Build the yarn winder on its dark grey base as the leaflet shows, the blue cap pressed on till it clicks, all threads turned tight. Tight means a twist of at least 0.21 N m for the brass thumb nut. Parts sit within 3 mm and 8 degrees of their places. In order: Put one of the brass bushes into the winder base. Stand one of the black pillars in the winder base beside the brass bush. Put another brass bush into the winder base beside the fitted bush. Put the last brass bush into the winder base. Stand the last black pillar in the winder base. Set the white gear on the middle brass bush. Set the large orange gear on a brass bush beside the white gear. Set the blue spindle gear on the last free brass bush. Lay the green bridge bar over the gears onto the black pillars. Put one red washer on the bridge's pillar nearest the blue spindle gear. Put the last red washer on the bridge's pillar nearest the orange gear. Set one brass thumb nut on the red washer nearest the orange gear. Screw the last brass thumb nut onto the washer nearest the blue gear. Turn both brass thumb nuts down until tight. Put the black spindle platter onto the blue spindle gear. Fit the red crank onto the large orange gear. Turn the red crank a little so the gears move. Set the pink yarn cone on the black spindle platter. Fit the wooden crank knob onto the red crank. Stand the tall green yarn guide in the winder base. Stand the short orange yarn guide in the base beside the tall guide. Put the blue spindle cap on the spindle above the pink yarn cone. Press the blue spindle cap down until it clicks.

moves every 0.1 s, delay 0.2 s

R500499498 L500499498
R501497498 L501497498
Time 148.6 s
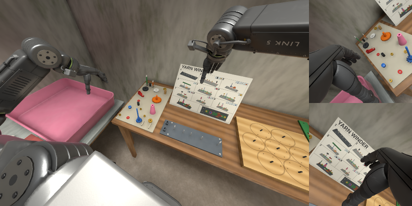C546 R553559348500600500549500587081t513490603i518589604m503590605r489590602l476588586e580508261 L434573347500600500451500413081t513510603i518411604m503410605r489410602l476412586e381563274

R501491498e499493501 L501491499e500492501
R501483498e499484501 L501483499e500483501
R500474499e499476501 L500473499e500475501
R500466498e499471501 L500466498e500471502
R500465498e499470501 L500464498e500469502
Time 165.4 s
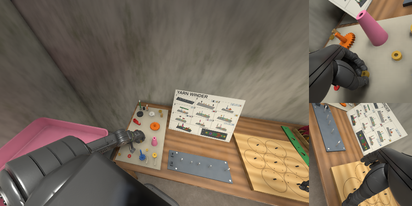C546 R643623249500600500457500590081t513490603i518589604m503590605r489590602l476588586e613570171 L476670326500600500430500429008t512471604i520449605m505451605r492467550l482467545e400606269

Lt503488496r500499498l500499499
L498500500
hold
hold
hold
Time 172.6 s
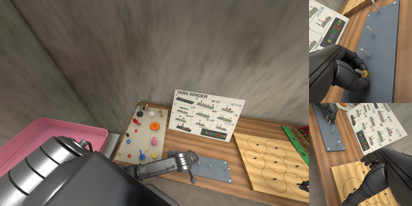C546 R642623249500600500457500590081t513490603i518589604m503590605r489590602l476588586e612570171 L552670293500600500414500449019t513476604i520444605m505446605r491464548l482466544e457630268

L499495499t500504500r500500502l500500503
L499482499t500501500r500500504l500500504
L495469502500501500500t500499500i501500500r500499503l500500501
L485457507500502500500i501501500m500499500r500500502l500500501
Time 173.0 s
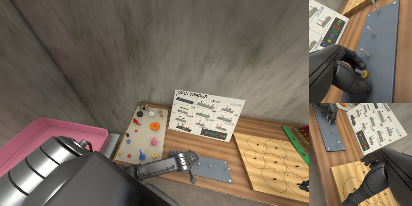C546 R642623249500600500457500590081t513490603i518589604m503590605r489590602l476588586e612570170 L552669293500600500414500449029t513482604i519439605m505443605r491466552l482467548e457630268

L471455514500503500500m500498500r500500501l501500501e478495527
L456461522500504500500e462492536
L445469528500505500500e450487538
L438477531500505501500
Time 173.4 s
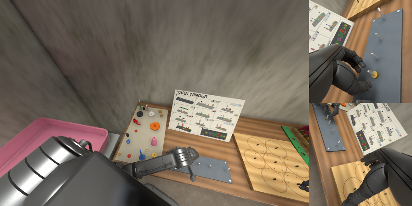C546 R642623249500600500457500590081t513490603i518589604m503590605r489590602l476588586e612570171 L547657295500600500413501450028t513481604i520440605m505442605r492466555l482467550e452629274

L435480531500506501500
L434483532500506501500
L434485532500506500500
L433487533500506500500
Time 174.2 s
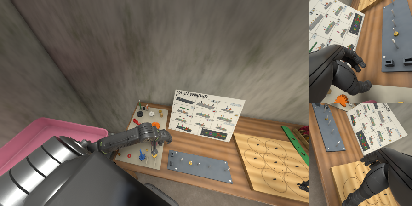C546 R642623249500600500457500590081t513490603i518589604m503590605r489590602l476588586e612570170 L509646315500600500408500461028t513481604i520440605m505441605r492466555l482467550e412610289

L433503533500506501500
L434506533500506500500
L437511532500505500500
L442519530500504500500
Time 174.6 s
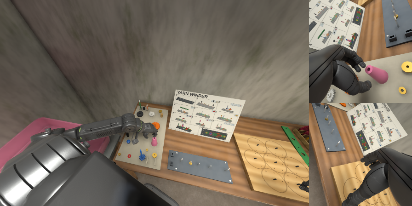C546 R643623249500600500457500590081t513490603i518589604m503590605r489590602l476588586e613570170 L488647325500600500405500468028t513481604i520440605m505441605r492466555l482467550e396588293

L452528525500503500500
L469536516
L483536507
L494525502
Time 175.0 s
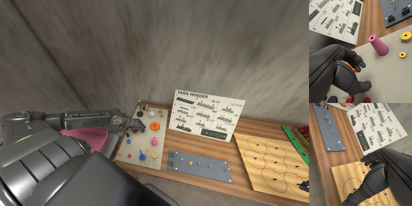C546 R643623249500600500457500590081t513490603i518589604m503590605r489590602l476588586e613570170 L471653334500600499404500472028t513481604i520440605m505441605r492466555l482467550e392575296

L498513500
hold
hold
hold
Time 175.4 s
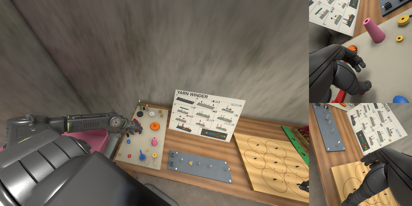C546 R643623249500600500457500590081t513490603i518589604m503590605r489590602l476588586e613570170 L469661335500600500404500473028t513481604i520440605m505441605r492466555l482467550e393580295

hold
L495499499500496500500
L490499500500491500500
L483499500501485500500
L478498501501481500500e490488489
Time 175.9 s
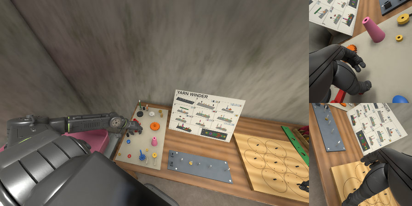C546 R643623249500600500457500590081t513490603i518589604m503590605r489590602l476588586e613570170 L468661335500600500404500471028t513481604i520440605m505441605r492466555l482467550e392579294

L476498500500478500500e488491483
L475498500500477500500
L475498501500477500500
L475498501501477500500
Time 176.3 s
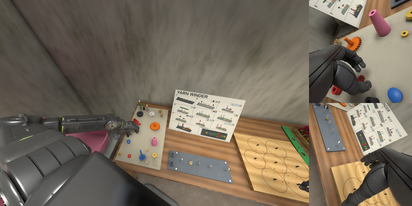C546 R643623249500600500457500590081t513490603i518589604m503590605r489590602l476588586e613570170 L462660335500600500412500453028t513481604i520440605m505441605r492466555l482467550e389576290

L477500501501480500500
L480502501501484500500
L486503500500490501500
hold
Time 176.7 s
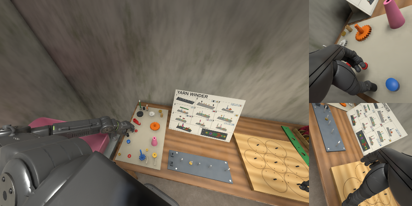C546 R643623249500600500457500590081t513490603i518589604m503590605r489590602l476588586e613570170 L455660336500600500425500433028t513481604i520440605m505441605r492466555l482467550e386580279

hold
L499500500500499500500
hold
hold
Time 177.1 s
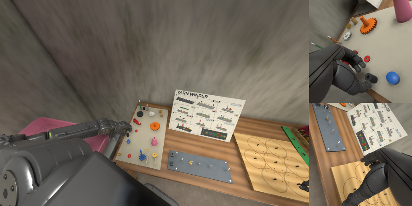C546 R643623249500600500457500590081t513490603i518589604m503590605r489590602l476588586e613570170 L452661336499600500430499429028t513481604i520440605m505441605r492466555l482467550e386582277

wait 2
L500507499
L500515500
L500520500
L500520500
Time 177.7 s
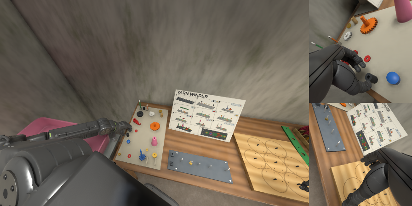C546 R643623249500600500457500590081t513490603i518589604m503590605r489590602l476588586e613570170 L452661336500600500430500428028t513481604i520440605m505441605r492466555l482467550e387583277

L500514499
L500508499
hold
Lt500499500i500502500m500502500
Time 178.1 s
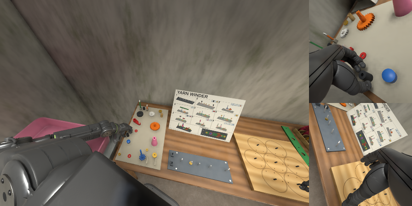C546 R643623249500600500457500590081t513490603i518589604m503590605r489590602l476588586e613570170 L453667336500600500430500428028t513481604i520440605m505441605r492466555l482467550e388586277

Lt500497500i500504500m500504500
Li500504500
Lt500497500i500504500m500504500
Lt500497500i500504500m500504500
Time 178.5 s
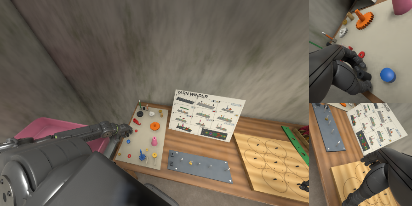C546 R643623249500600500457500590081t513490603i518589604m503590605r489590602l476588586e613570170 L453668336500600500430500428024t513479604i520443605m505444605r492466555l482467550e388587277

Li500504500m500504500
Lt499497500i500504500m500504500
Li500504500m500504500
Lt500497500i500504500m500504500
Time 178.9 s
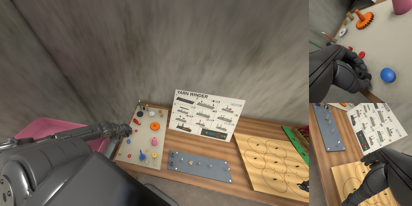C546 R643623249500600500457500590081t513490603i518589604m503590605r489590602l476588586e613570170 L453668336500600500430500428016t513476604i520447605m505448605r492466555l482467550e388587277

Lt500502500i500505500m500499500
Li500505500
Lt500499500i499501500m500501500
Lt501492499i499500499m500504499r500500499l500500499
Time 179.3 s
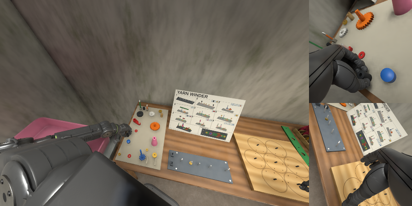C546 R643623249500600500457500590081t513490603i518589604m503590605r489590602l476588586e613570170 L453668336500600500430500428014t513477604i521452606m505449605r492466555l482467550e388587277

Lt501490498i499500499m500505499r500500497l500500498
Lt501493499m500503499
Lt500493498i499504499m500504498l500500498
Lt500493498m500505498r500500498l501500498
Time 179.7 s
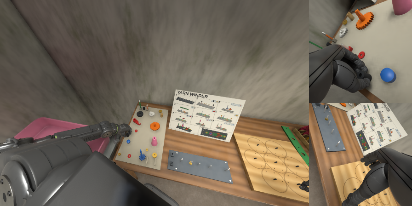C546 R643623249500600500457500590081t513490603i518589604m503590605r489590602l476588586e613570170 L453668336500600500430500428012t513475604i520451605m505450606r492466554l482467549e388587277

Lr500500498
Lt500492498r500500498l501500498
Lr500500498l500500498
hold
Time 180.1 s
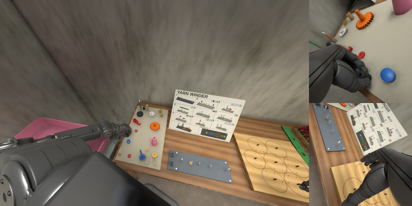C546 R643623249500600500457500590081t513490603i518589604m503590605r489590602l476588586e613570170 L453668336500600500430500428012t513475604i520452605m505450605r492466551l483467546e388587277

L501498499
L509492495r500499498l500499498
L519485490501501500500
L532479484501507500500
L543475479500513499500
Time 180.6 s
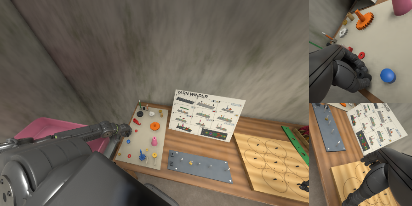C546 R643623249500600500457500590081t513490603i518589604m503590605r489590602l476588586e613570170 L454667335500600500430500428012t512475604i520452605m505450605r492466549l482466544e389588275

L552474474500518499500
L558473472500519499500t501491498r500499499l500499499
L561474470500518500500t501490497i500504498m500506497
L563475469500518500500t501489497i499505498
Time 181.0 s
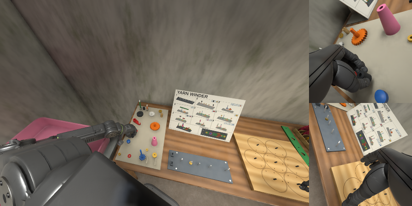C546 R643623249500600500457500590081t513490603i518589604m503590605r489590602l476588586e613570170 L467659329500600501422500438012t512475604i520452605m505450605r492466548l482466543e390590278

L564476468499518500500r499499500
L565478467499518499500i499504499
L566480467499518499500
L567483467500518499500
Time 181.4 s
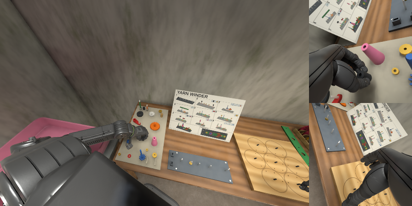C546 R643623249500600500457500590081t513490603i518589604m503590605r489590602l476588586e613570170 L487652320499600501411500454011t513475604i520452605m506450605r491464547l482465543e399599284

L567487467500518499500
L568490467500518499500
L568494467500518499500
L567497467500518500500
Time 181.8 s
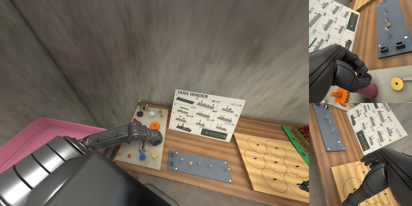C546 R643623249500600500457500590081t513490603i518589604m503590605r489590602l476588586e613570170 L507647310500600500404500471011t513475604i520452605m506450605r491464547l482465543e415613288

L564502468500518500500
L559507470500517500500e559515509
L547517476500513499500e543507509
L532524483
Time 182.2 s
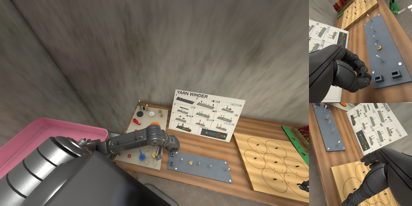C546 R642623249500600500457500590081t513490603i518589604m503590605r489590602l476588586e612570170 L528647300499600501401499490011t513475604i520452605m506450605r491464547l482465543e435621291

L517521491
L507513496
hold
Lt500493498i500502499m499505498
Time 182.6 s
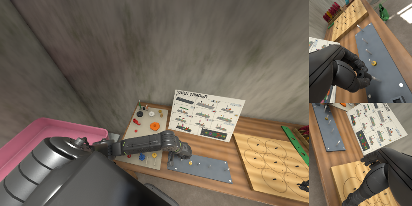C546 R642624249500600500457500590081t513490603i518589604m503590605r489590602l476588586e612570170 L539653295500600501400500499011t513475604i520452605m506450605r491464547l482465543e442622292

hold
hold
L498500500m500504498
L497502500499500500500
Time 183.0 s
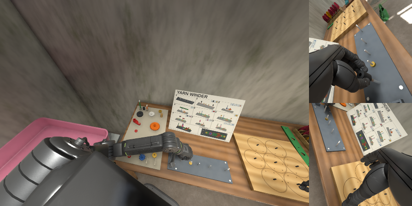C546 R642624249500600500457500590081t513490603i518589604m503590605r489590602l476588586e612570170 L539654295500600501400500499012t513475604i520452605m505450605r491464547l482465543e442622292

L497504499498500499500
L497506499
L498507500
L498507500
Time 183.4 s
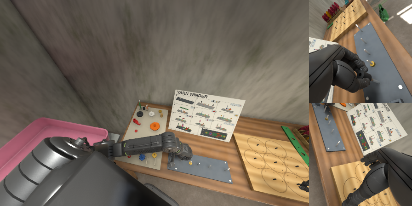C546 R642624249500600500457500590081t513490603i518589604m503590605r489590602l476588586e612570170 L539655295501600499400501499012t513475604i520452605m505450605r491464547l482465543e442622292

L499507500
L499507499
L499507499
L499507499
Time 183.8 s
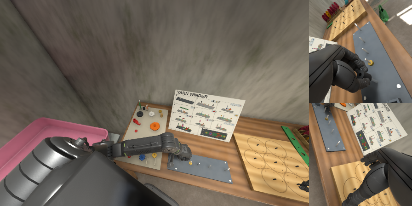C546 R642624249500600500457500590081t513490603i518589604m503590605r489590602l476588586e612570170 L539657295501600499400501499012t513475604i520452605m505450605r491464547l482465543e441623291

L498507500
L499507500
L499507500
L499507500
